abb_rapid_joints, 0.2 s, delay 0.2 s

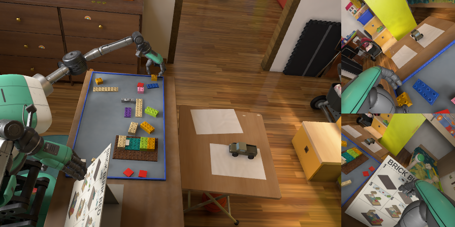R joints 159 62 -68 119 -75 112 -120, 423 -206 1033, 0 0 -100, 100 0 0, 96, tips 15 -12 123, 21 106 124, 4 106 125, -13 107 122, -28 104 102. L joints 129 58 -80 41 92 -73 -21, 710 555 841, -1 0 -100, -100 6 1, 42, tips 15 -18 124, 24 -76 125, 6 -75 125, -10 -40 66, -22 -39 60. Torso joints 27. Base. Camera 648 -717 1821, 10 70 -71, 99 -3 11
T_ROB_R: MoveAbsJ [159.2,62.5,-67.7,118.8,-74.9,111.6,-120.4], vmax, fine, tool0;
T_ROB_R: g_MoveTo 96.0;
T_ROB_R: Set_thumb [14.9,-12.0,123.1];
T_ROB_R: Set_index [21.1,105.6,124.2];
T_ROB_R: Set_middle [3.9,106.3,125.3];
T_ROB_R: Set_ring [-12.5,106.7,121.6];
T_ROB_R: Set_little [-28.1,104.4,102.2];
T_ROB_L: MoveAbsJ [129.3,57.6,-80.2,40.9,92.1,-73.3,-21.2], vmax, fine, tool0;
T_ROB_L: g_MoveTo 42.4;
T_ROB_L: Set_thumb [15.1,-18.2,124.4];
T_ROB_L: Set_index [23.6,-75.7,125.3];
T_ROB_L: Set_middle [6.3,-75.5,125.2];
T_ROB_L: Set_ring [-9.9,-40.2,66.0];
T_ROB_L: Set_little [-21.5,-38.8,59.7];
Set_torso [27.1];
Set_base [0.0,0.0,0.0];

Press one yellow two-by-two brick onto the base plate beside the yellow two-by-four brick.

T_ROB_L: MoveAbsJ [128.2,57.2,-79.9,38.3,91.2,-71.8,-20.3], vmax, fine, tool0;
T_ROB_L: g_MoveTo 42.0;
T_ROB_L: Set_thumb [15.3,-18.3,124.6];
T_ROB_L: Set_index [23.6,-75.8,125.3];
T_ROB_L: Set_middle [6.3,-75.4,125.5];
T_ROB_L: Set_little [-21.6,-39.2,59.3];
